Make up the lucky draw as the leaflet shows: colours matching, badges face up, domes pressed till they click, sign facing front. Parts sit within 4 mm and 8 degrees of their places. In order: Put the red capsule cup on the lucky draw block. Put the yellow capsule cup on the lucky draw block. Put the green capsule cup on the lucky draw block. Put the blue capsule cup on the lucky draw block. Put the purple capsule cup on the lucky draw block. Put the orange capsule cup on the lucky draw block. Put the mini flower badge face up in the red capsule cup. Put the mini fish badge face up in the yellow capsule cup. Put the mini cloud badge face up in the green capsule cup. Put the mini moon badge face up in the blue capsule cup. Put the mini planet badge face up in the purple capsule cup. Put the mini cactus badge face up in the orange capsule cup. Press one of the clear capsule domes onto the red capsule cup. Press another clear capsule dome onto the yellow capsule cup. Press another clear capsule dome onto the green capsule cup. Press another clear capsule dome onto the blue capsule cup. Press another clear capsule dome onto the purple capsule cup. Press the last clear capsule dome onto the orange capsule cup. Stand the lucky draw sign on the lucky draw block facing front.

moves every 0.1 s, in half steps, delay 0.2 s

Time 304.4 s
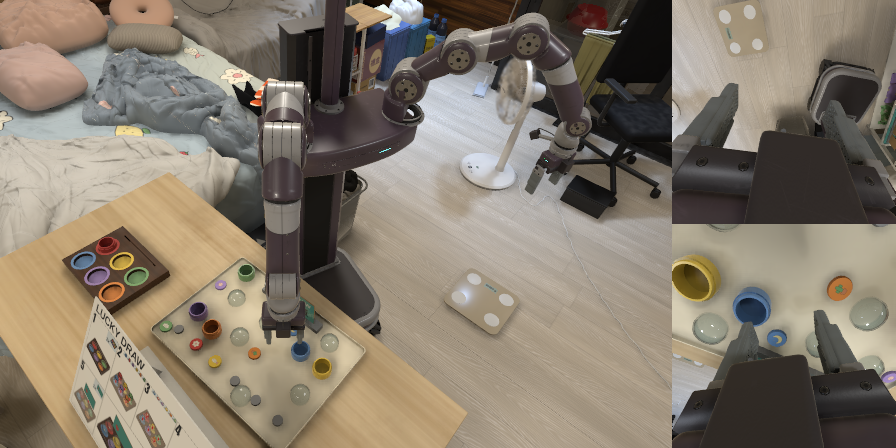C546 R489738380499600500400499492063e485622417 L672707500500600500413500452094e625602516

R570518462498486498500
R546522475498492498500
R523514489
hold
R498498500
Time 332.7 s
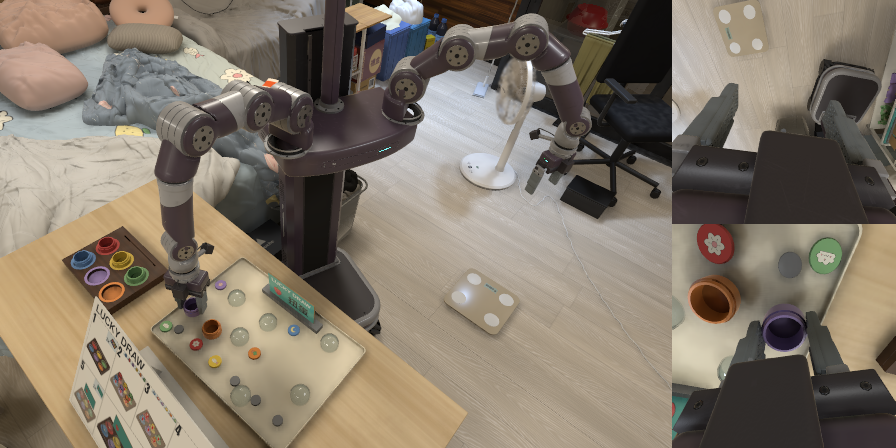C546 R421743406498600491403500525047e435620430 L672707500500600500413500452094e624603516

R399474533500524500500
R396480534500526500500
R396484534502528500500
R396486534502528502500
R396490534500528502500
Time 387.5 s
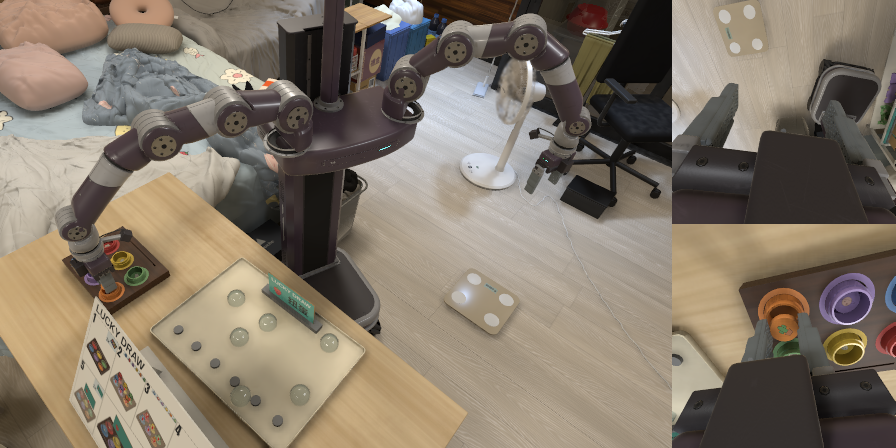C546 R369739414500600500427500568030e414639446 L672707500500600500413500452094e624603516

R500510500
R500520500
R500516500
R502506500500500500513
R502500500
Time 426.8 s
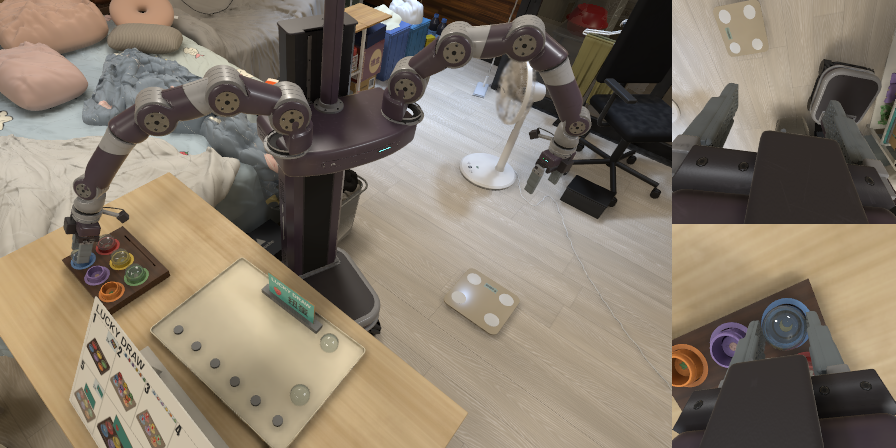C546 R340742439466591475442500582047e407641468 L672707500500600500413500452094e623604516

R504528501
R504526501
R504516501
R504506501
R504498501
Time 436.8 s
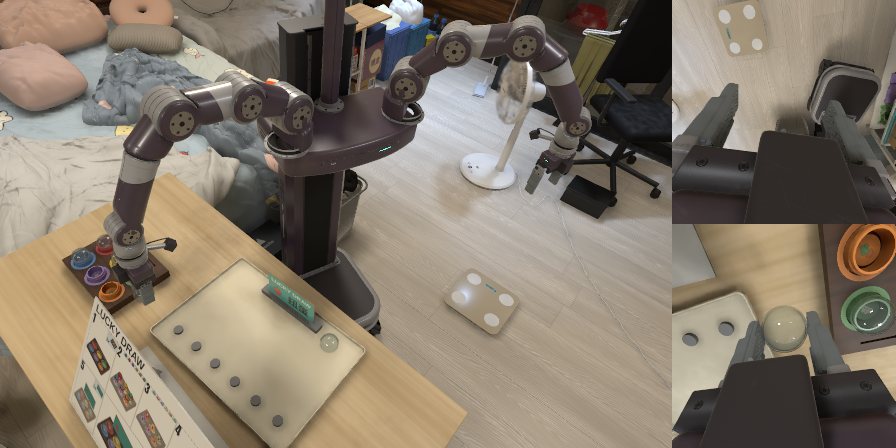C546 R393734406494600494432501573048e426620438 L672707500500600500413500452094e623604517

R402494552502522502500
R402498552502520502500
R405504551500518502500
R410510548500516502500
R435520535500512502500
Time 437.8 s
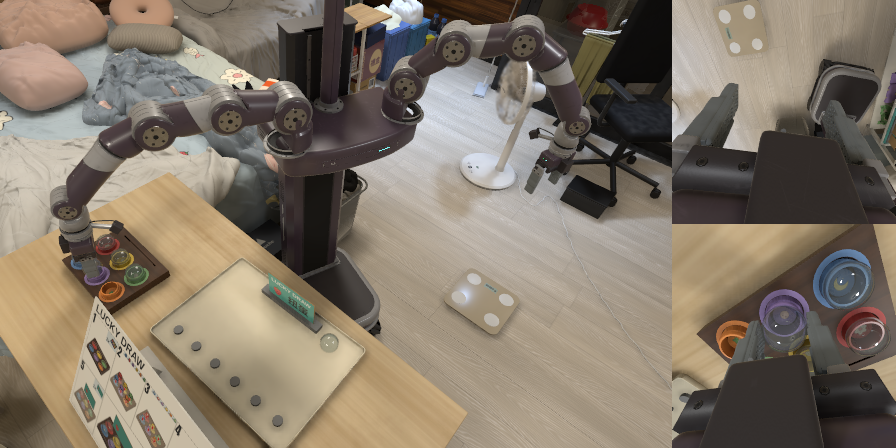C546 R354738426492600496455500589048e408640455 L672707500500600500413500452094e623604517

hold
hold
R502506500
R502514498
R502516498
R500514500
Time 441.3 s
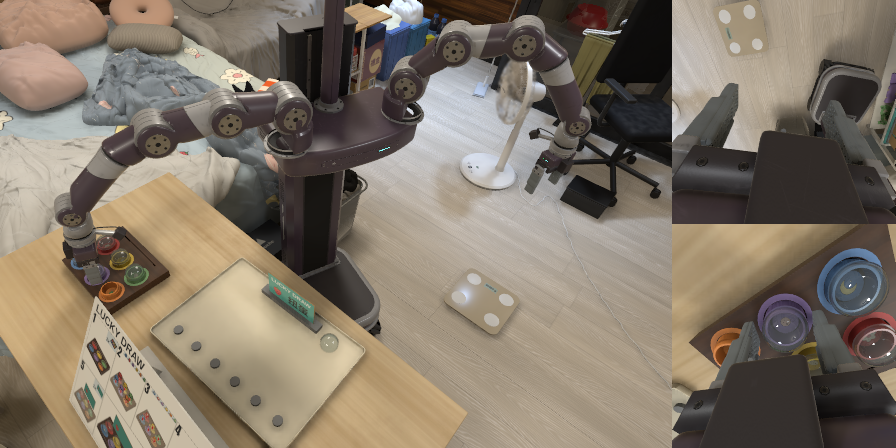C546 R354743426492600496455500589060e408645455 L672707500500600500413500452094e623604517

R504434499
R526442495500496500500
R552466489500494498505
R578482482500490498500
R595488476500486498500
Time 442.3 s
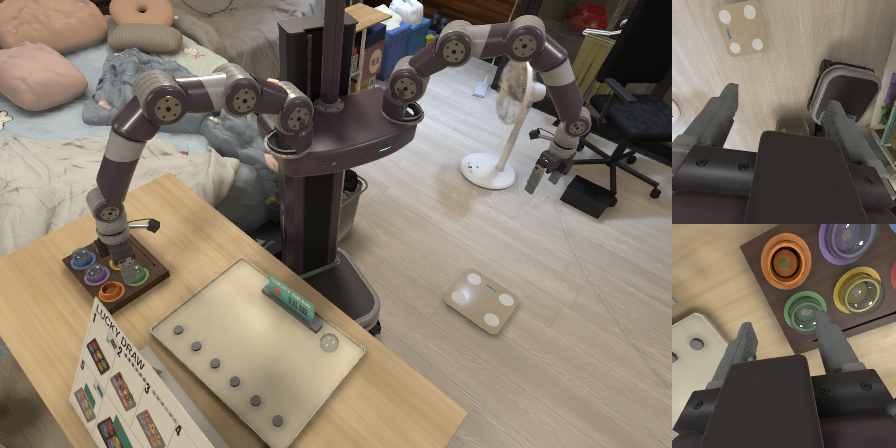C546 R387730418493600496439499579065e422616446 L672707500500600500413500452094e623604516

R606492476501476496500
R606494476501474496500
R604494474500472498500
R604492474502472498500
R604492476503472497500
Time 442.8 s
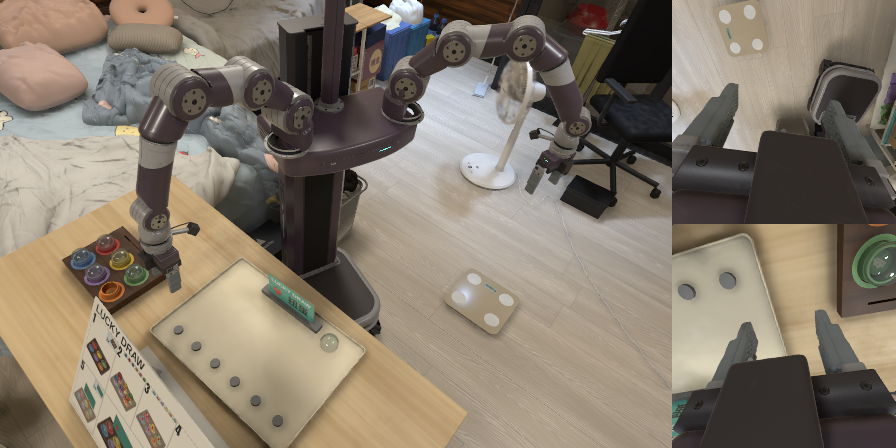C546 R415728411495600495422499562065e437608438 L672707500500600500413500452094e623604516

R606494474501472496500
R606492474501472496500
R604492476503472497500
R602492473502472498500
R604494476502472498500
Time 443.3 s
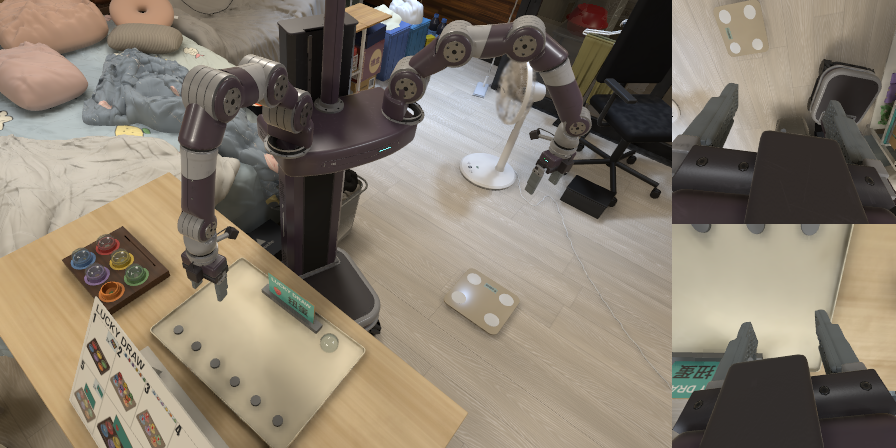C546 R444726404498600497408499540065e454604431 L672707500500600500413500452094e623604516

R606492476501472496500
R604492474501472496500
R604492474500474498500
R604492474500476498500
R604494474503476497500
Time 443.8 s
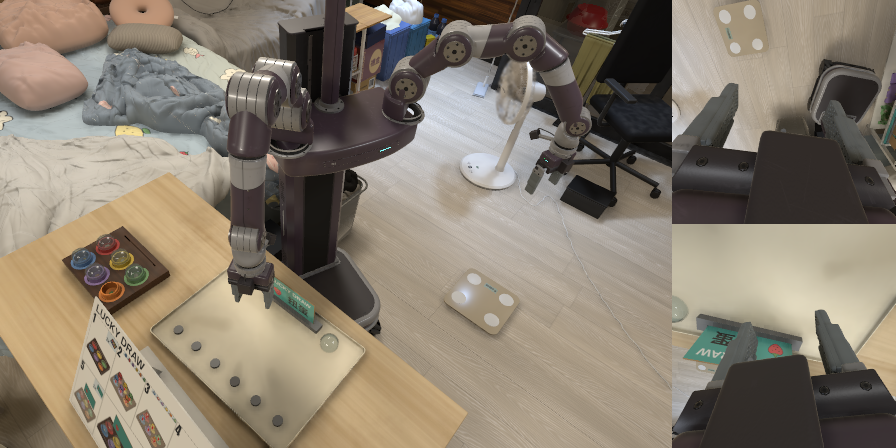C546 R472724397499600498401499515065e474603426 L672707500500600500413500452094e623604517

R604496474503478497500
R602502475500480498500
R595520476500482498500
R589540479500484498500
R576560480500488498500
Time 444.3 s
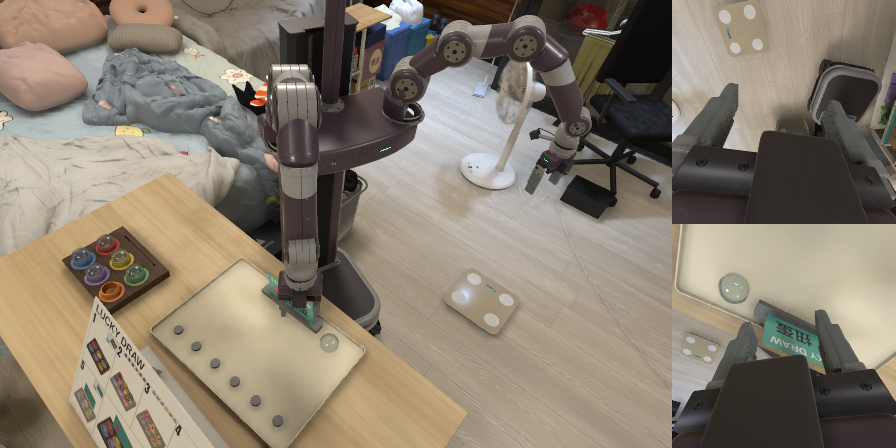C546 R500725390499600500400499496065e493607424 L672707500500600500413500452094e623604517

R561572485500492498500
R541568491498494498500
R524552495498496498500
R509528498
R502508500
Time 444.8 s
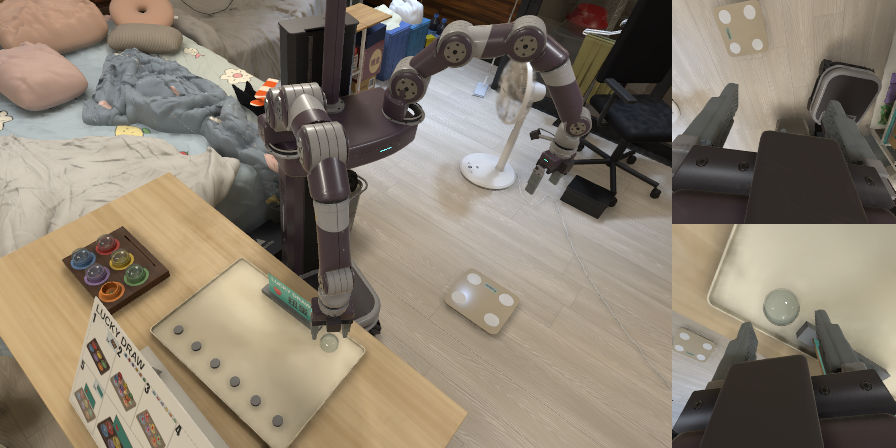C546 R514742387499600501401499488065e503624419 L672707500500600500413500452094e623604517

hold
hold
hold
R498500500
R496508501
R493520503
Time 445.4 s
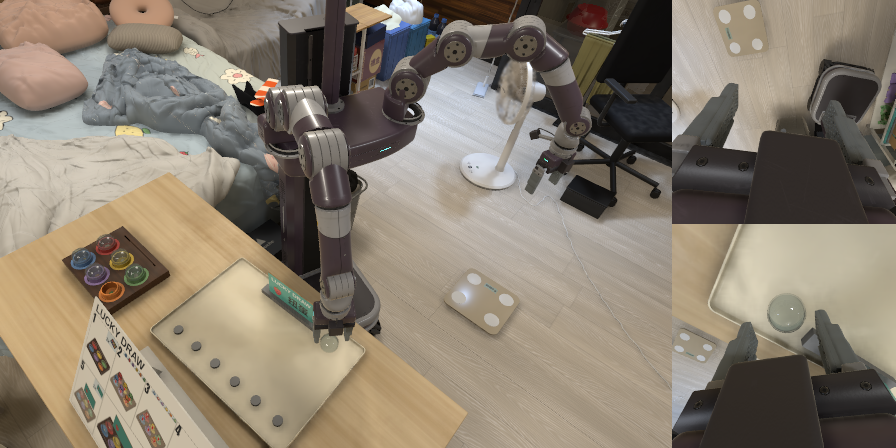C546 R515743386500600500401500488065e503625419 L672707500500600500413500452094e623604517

R493530503
R496534501
R498530500
R498520500
R500508502
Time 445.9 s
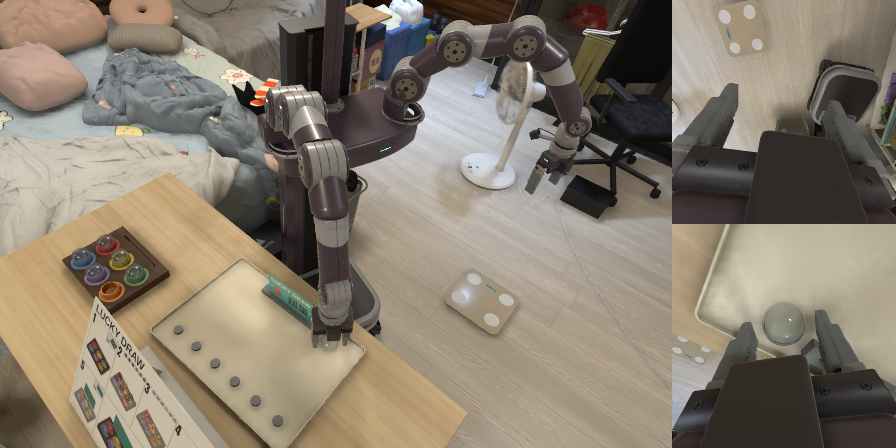C546 R514751387500600501401500488065e503632417 L672707500500600500413500452094e623604517

R499502504
hold
hold
R498498500500500500460
R498498500500500500460
R498498502500500500460
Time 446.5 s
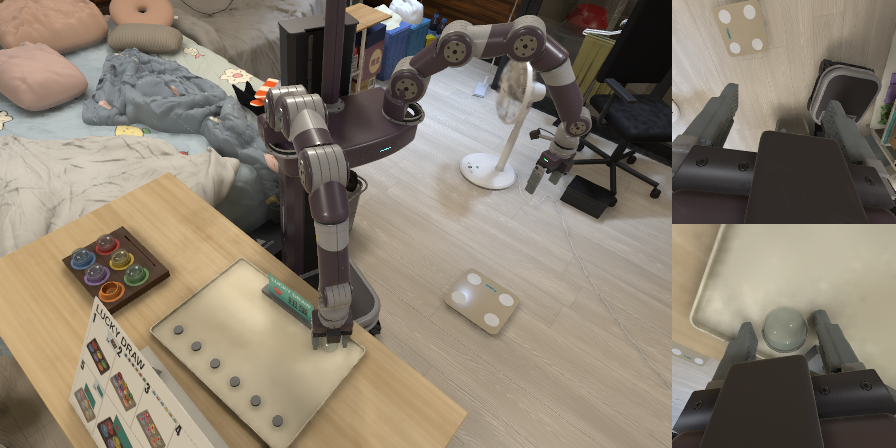C546 R514752387500600500401500488065e503633417 L672707500500600500413500452094e623604517

R498500502500500500490
R498486502500500500490
R498464502498500500490
R493442503
R487420503
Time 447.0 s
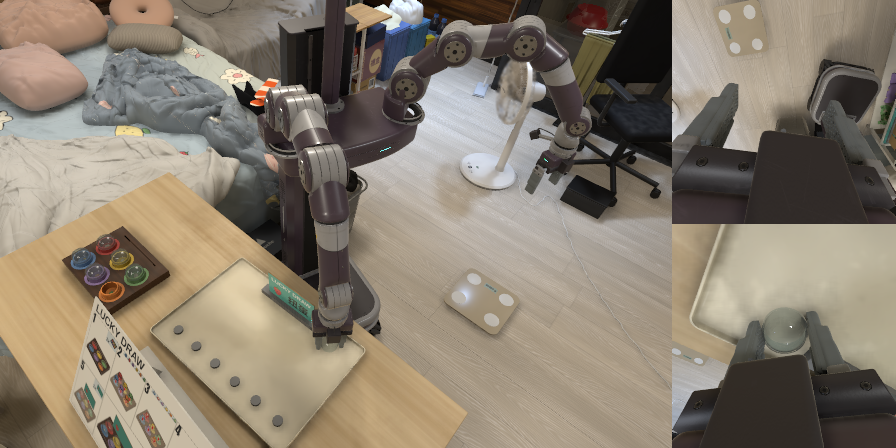C546 R514750387500600500401500488048e503629418 L672707500500600500413500452094e623604517

R476408505502502498500
R461404508502506500500
R442420512502508500500
R419448515502512500500
R402474517502516500500
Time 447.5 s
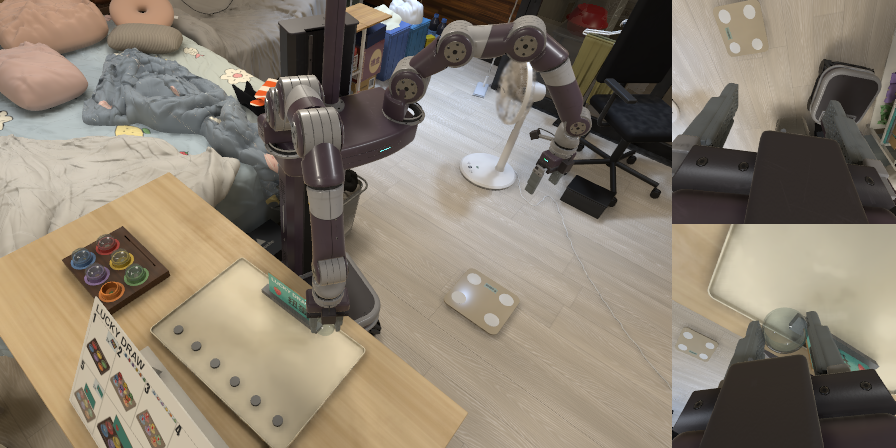C546 R509730388500600499400500490048e498613422 L672707500500600500413500452094e623604517

R395494520502518500500
R393504521502520502500
R393506521500522502500
R393508521500524502500
R393508521500526502500
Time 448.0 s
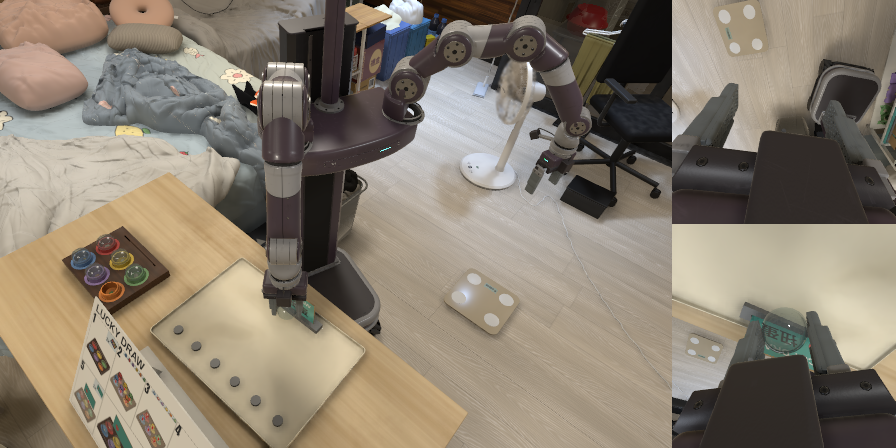C546 R482724393501600500400501507048e478604425 L672707500500600500413500452094e623604517

R393508521500528502500
R391510521502528502500e428506502 Le500502498
R391510521502528502500
R393510521500528502500
R392508523500528502500
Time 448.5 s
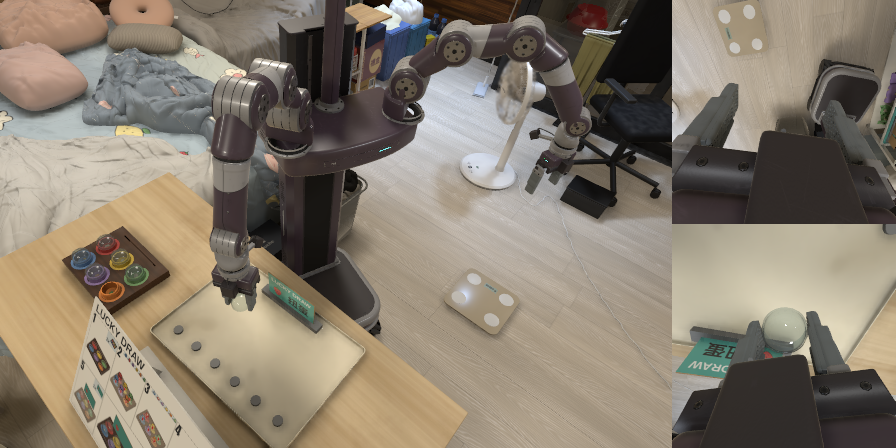C546 R453726398501600500405500531048e458606427 L672707500500600500413500452094e623604517

R392508523500528502500
R393508521500528502500
R393508521500528502500
R393508521500526502500
R393508521500526502500
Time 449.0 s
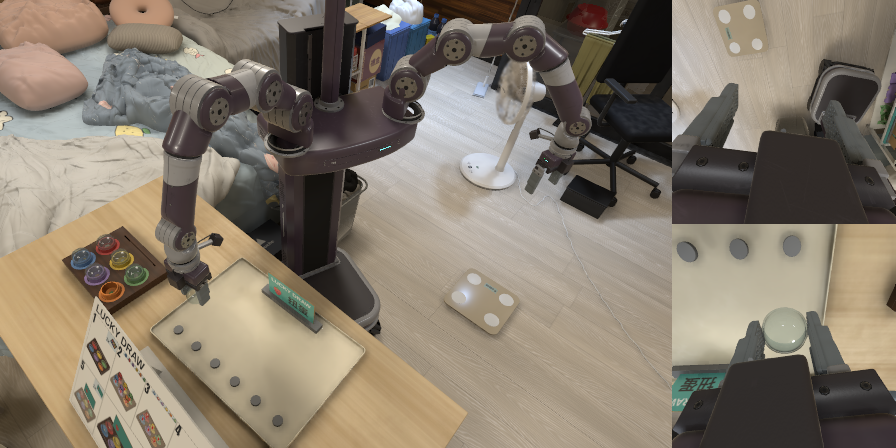C546 R424729403501600500417501555048e440611433 L672707500500600500413500452094e623604517

R394508524502526502500
R392508523502524502500
R392508523500522502500
R394508524500520502500
R395510522500518502500
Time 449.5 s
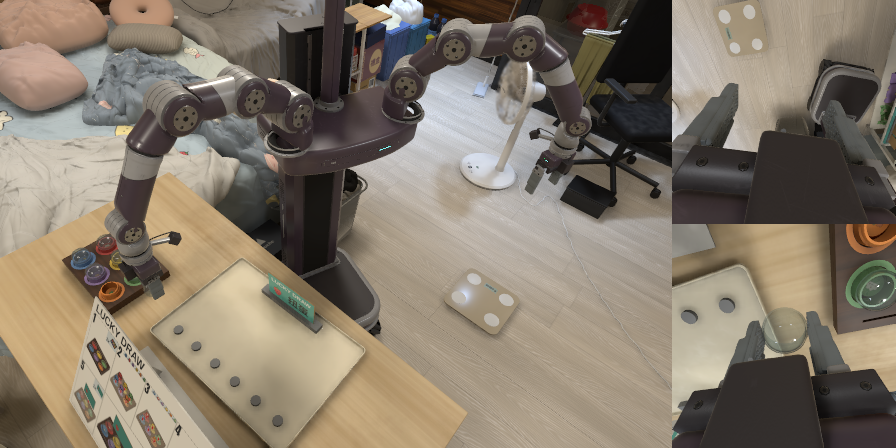C546 R396731409501600500432500573048e424620440 L672707500500600500413500452094e623604517

R397512522500516502500
R416520518500512502500
R446532513500508502500
R472528508
R489514504
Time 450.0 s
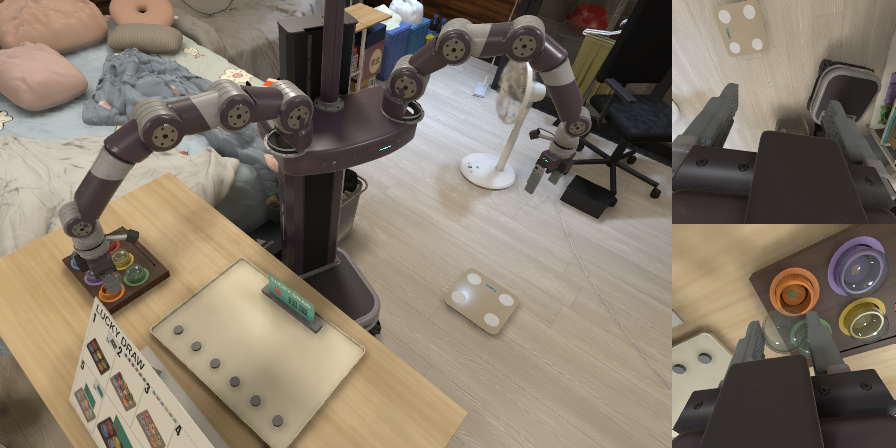C546 R371736413501600500443500582048e414637445 L672707500500600500413500452094e623604517

hold
hold
hold
R500502500
R500508500
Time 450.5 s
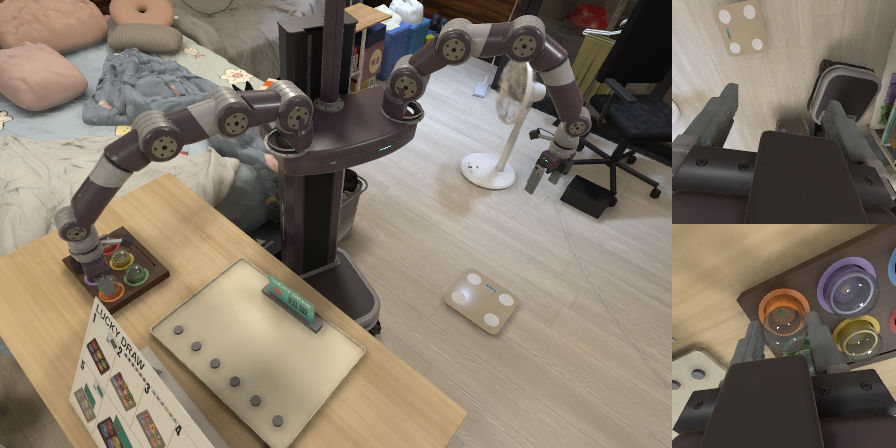C546 R368739414500600500443500582048e414640446 L672707500500600500413500452094e623604517

R502512502
R502514502
R500516502
R500518500
R503524503
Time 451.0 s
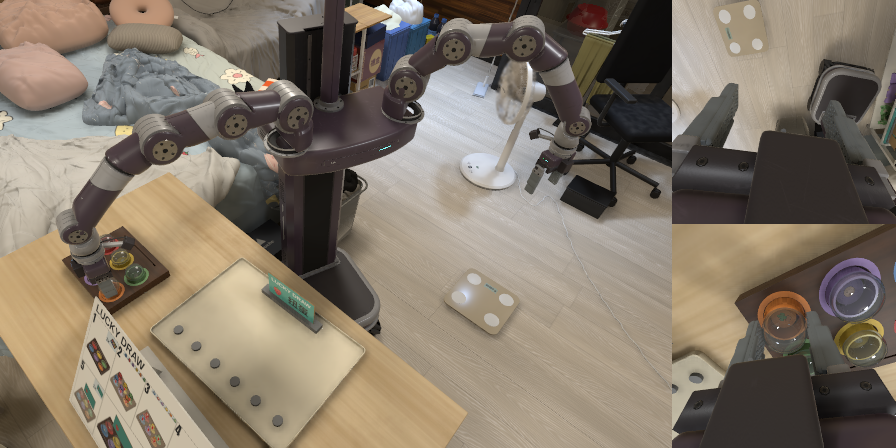C546 R368742414500600500443500582048e414643446 L672707500500600500413500452094e623604517

R502524502
R502526502
R502522502
R502512502
R502502502
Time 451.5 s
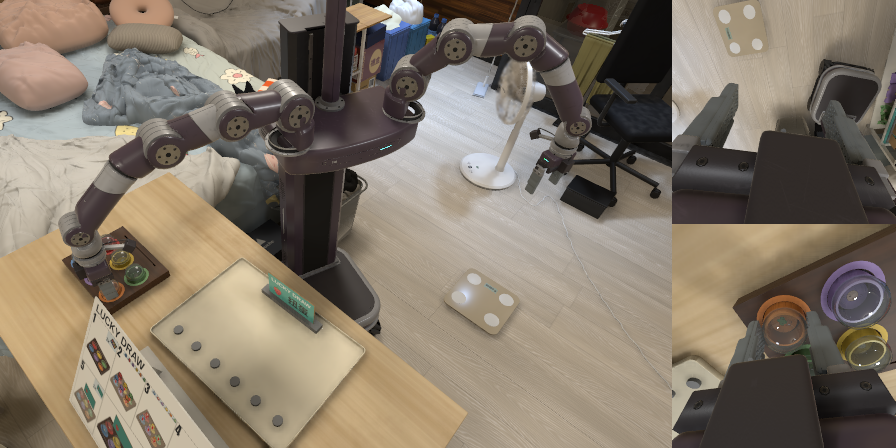C546 R368744414500600500443500582048e414646446 L673707501500600500413500452094e623604517

R502494502
R502488502
hold
hold
hold
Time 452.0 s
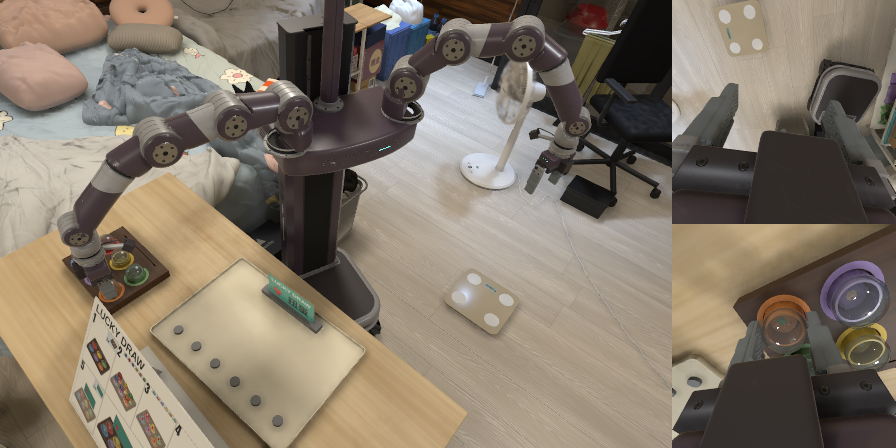C546 R368742414500600500443500582048e414643446 L672707500500600500413500452094e623604517

hold
R502502500
R502506500500500500512
hold
R500500502
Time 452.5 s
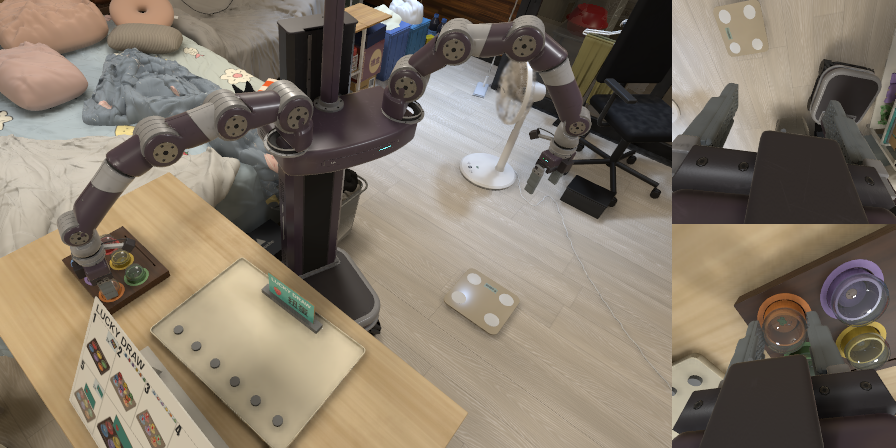C546 R369743414500600500443500582060e414644446 L672707500500600500413500452094e623604517

R500498502
R500492502
R500462502
R506434501
R527440500500504500500
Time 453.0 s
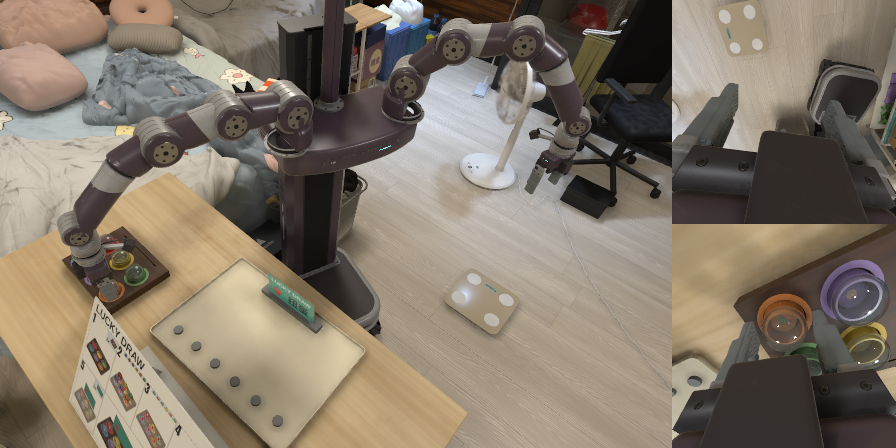C546 R369742414500600500443500582060e414644446 L672707500500600500413500452094e623604517

R551462499500510500500
R579476497500516500500
R595480494500522500470
R606482493500524498500
R608484493500528498500
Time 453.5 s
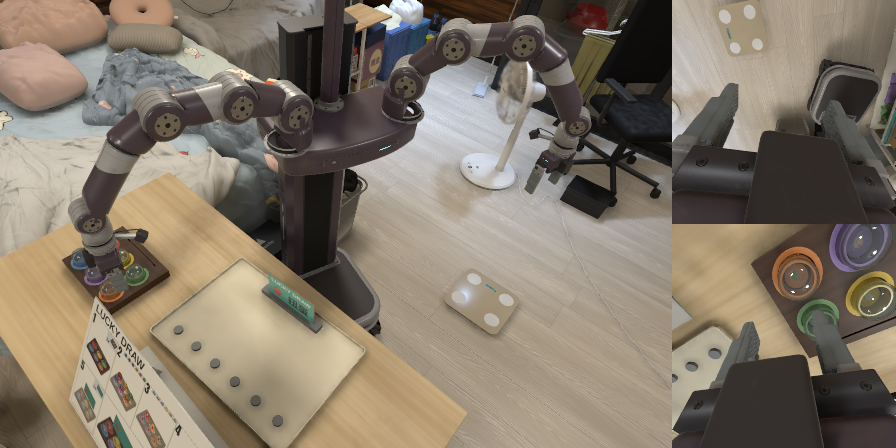C546 R384730413499600500453500589051e421621443 L672707500500600500413500452094e623604517

R606486495500532498500
R606486495500532498500
R606486495500534498500
R606486495498536498500
R604488494498536498500
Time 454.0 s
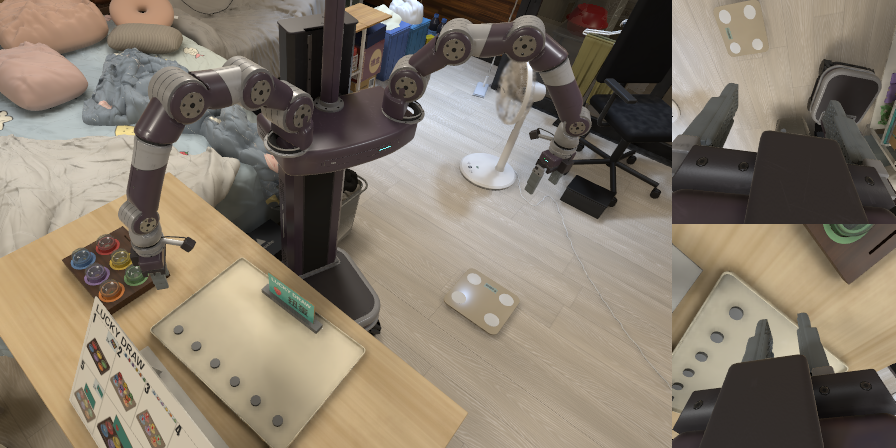C546 R413726411499600500481500598030e436608438 L672707500500600500413500452094e623604516

R603490496500536498500
R603490496500536498500
R602492494500536498500
R602494494498536498500
R604494494498536498500
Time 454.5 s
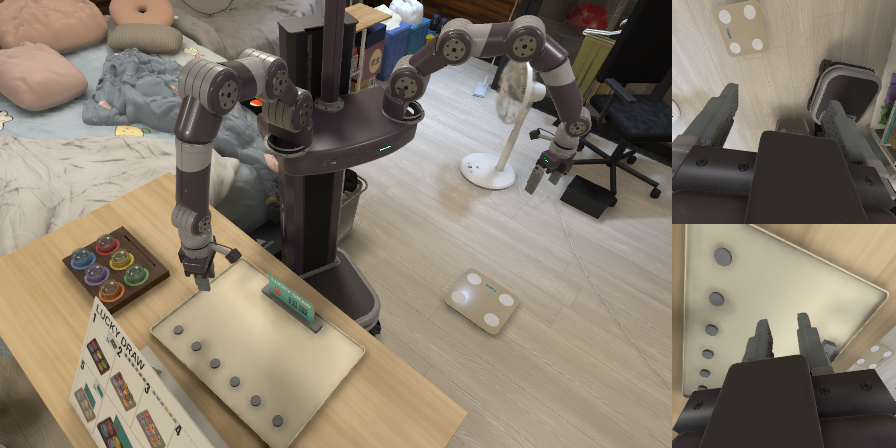C546 R441724409499600500516500599030e453602433 L672707500500600500413500452094e623604516

R606494495500536498500
R608494493500534498500
R608494493498532498500
R608496495498530498500
R604498494500526498500
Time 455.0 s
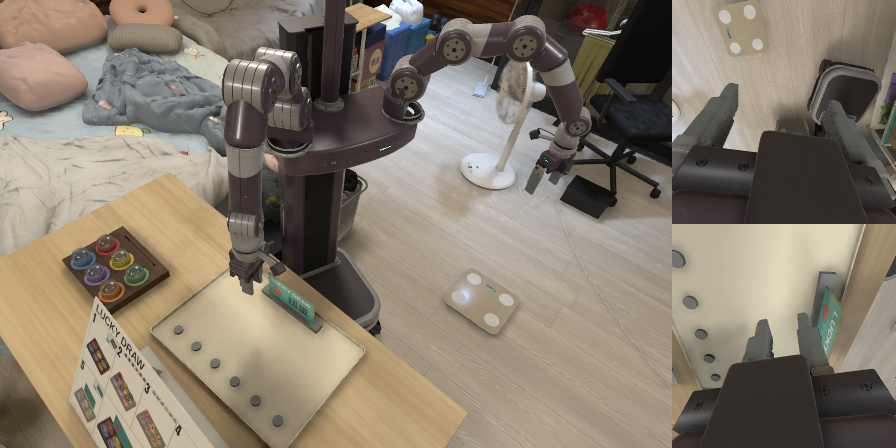C546 R470722408499600500547501588030e473599430 L672707500500600500413500452094e623604517

R597500495501520496500
R579510495499514496500
R554516498498510498500
R525512499
R506504499
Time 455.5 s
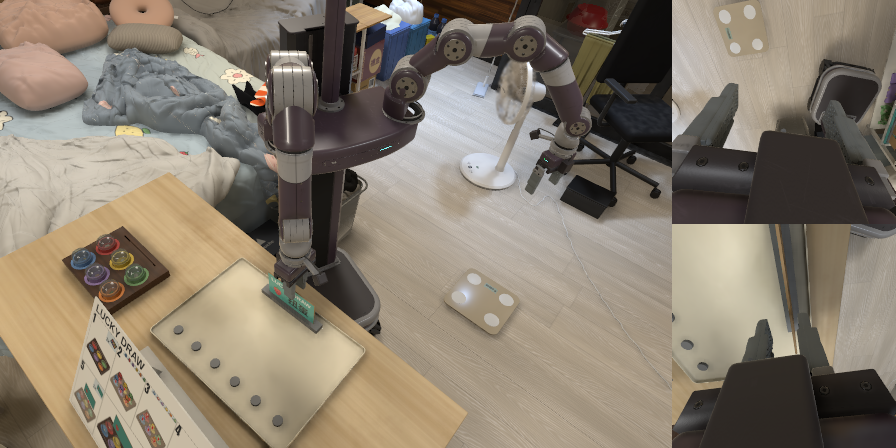C546 R493724406499600500562501579030e489601429 L672707500500600500413500452094e623604517

hold
hold
hold
hold
hold
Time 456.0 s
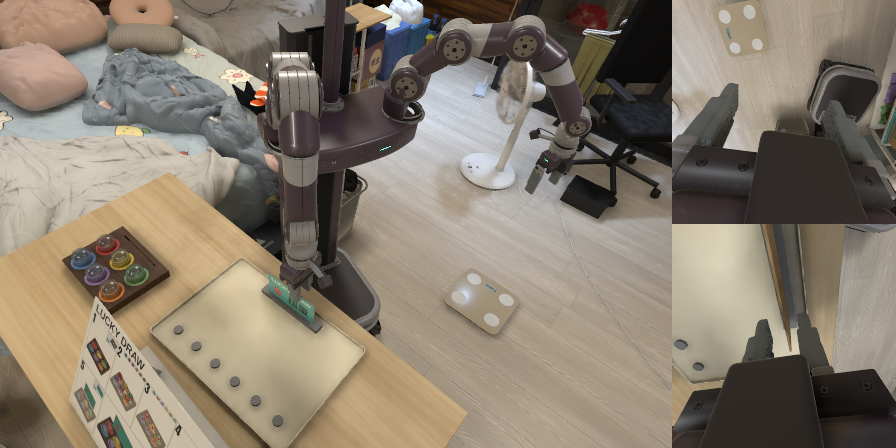C546 R494725406500600500562500579030e490601429 L672707500500600500413500452094e623604517

R496500501
hold
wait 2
R500506502500500500492
R500514502500500500486
R500522502
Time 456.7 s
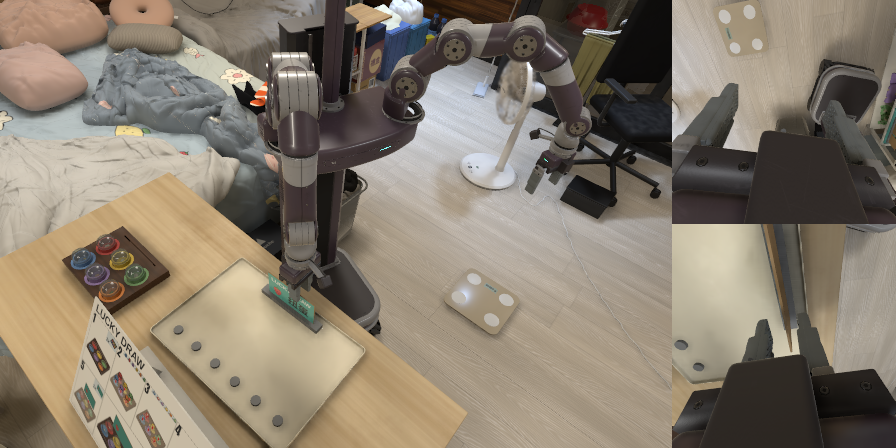C546 R494725406500600500562500579030e490602429 L672707500500600500413500452094e623604517

R498528500
R498526500
R498520502
R500510502
hold
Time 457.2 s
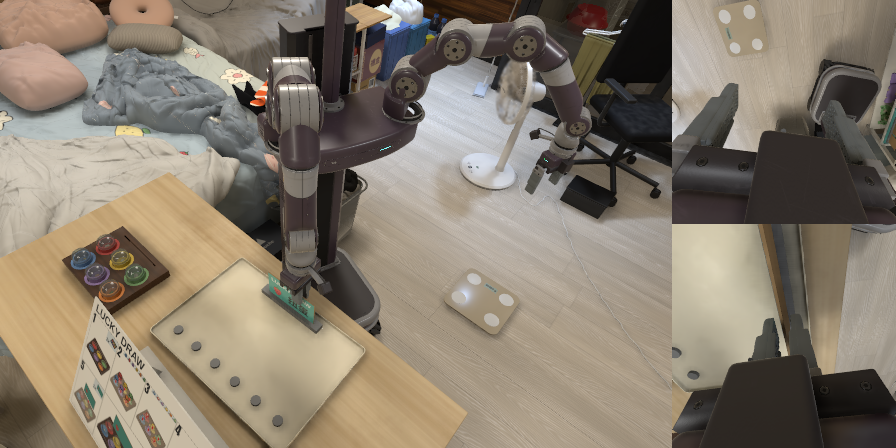C546 R494731406500600500562500579016e490607426 L672707500500600500413500452094e623604517

R498498502
R498498502500500500484
hold
hold
hold
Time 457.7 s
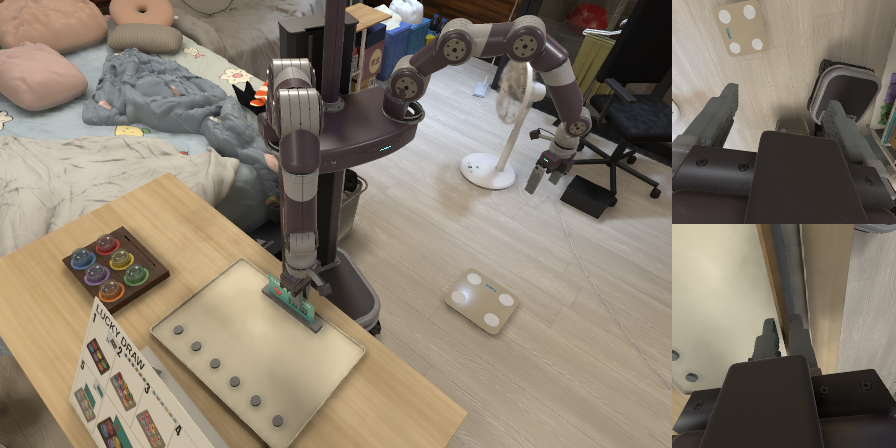C546 R494733406500600500562500579002e490608425 L672707500500600500413500452094e623604517

hold
R498492502
R498484502
R498476502
R496472501
R486470509
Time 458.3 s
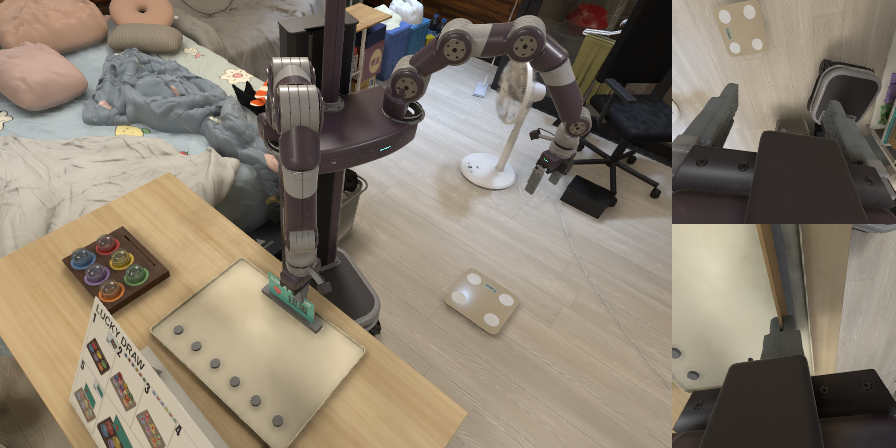C546 R494730406500600500562500579002e490605427 L672707500500600500413500452094e623604517

R471470518
R448474532
R427482541500502502500e451480528
R414488547e445484529
R407490549501502504500e440486524
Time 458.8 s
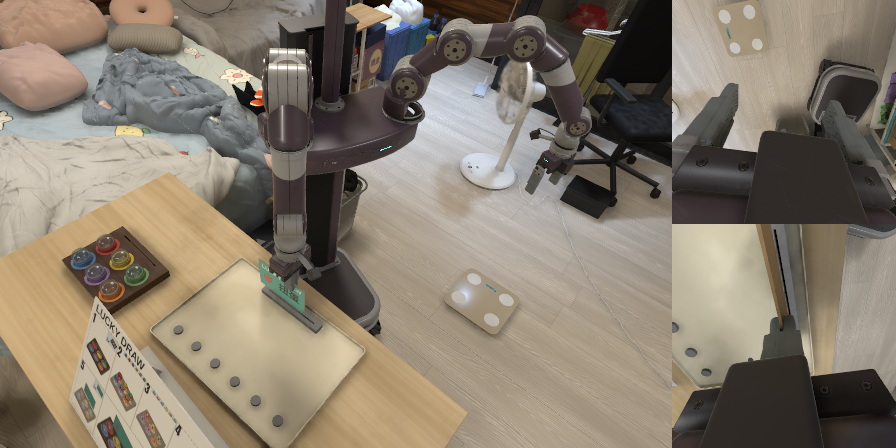C546 R484723412500600499562501578002e482598432 L672707500500600500413500452094e623604517

R406492547499502506500
R406494545
R404492544501502504500
R403490542501502506500
R401492540499502506500
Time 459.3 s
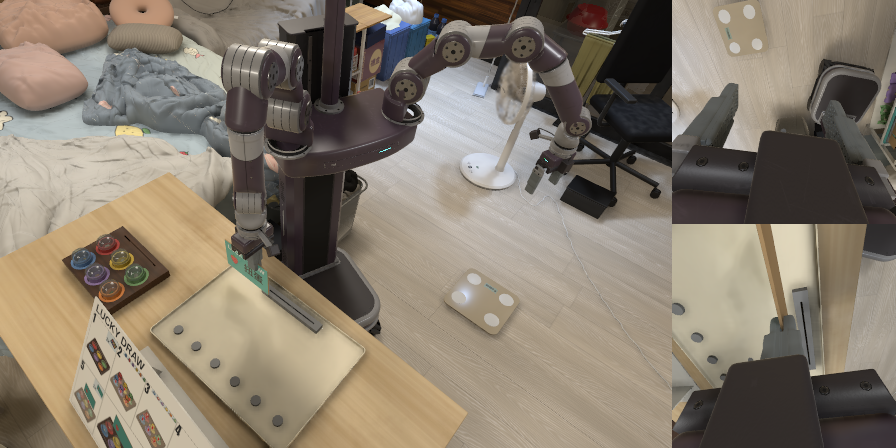C546 R461721424498600498563503578002e467596438 L672707500500600500413500452094e623604517

R402492538499502506500
R400494535501502506500
R399496533501502506500
R397498532499502506500
R395498530499502506500
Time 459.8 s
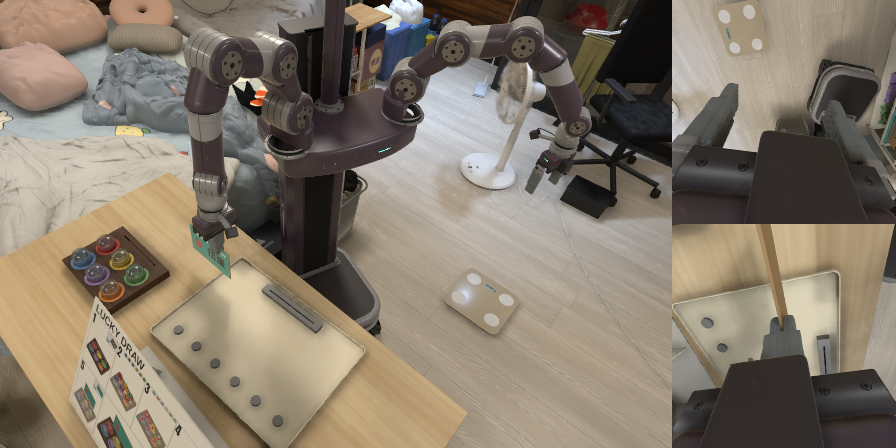C546 R433720435494600496564507576002e446595450 L672707500500600500413500452094e623605517

R396498526499502506500
R396496524
R395496522499502504500
R395500522499502504500
R395502520
